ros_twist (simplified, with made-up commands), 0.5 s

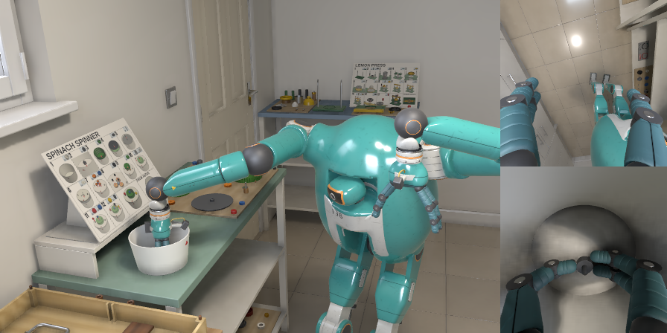R 570 -414 5, 5 -2 -100, 67 74 2, 19, tips 0 -18 128, 12 17 131, -12 20 132. L 390 260 234, 0 0 -100, 0 -100 0, 126, tips 0 75 145, 12 -74 147, -12 -74 147. Base. Camera 1492 643 775, -75 -57 -33, -59 80 -5

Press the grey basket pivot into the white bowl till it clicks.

right_twist: {linear: {x: 0.000, y: 0.000, z: 0.030}, angular: {x: 0.00, y: 0.00, z: 0.00}}
right_gripper: {position: 0.017}
right_thumb: {thumb_x: 0.000, thumb_y: 0.004, thumb_z: 0.001}
right_index: {index_x: 0.000, index_y: -0.004, index_z: 0.000}
right_middle: {middle_x: 0.000, middle_y: -0.006, middle_z: -0.001}
left_twist: {linear: {x: 0.000, y: 0.000, z: 0.000}, angular: {x: 0.00, y: 0.00, z: 0.00}}
left_gripper: {position: 0.126}
left_thumb: {thumb_x: 0.000, thumb_y: 0.000, thumb_z: 0.000}
left_index: {index_x: 0.000, index_y: 0.000, index_z: 0.000}
left_middle: {middle_x: 0.000, middle_y: 0.000, middle_z: 0.000}
cmd_vel: {linear: {x: 0.000, y: 0.000}, angular: {z: 0.000}}
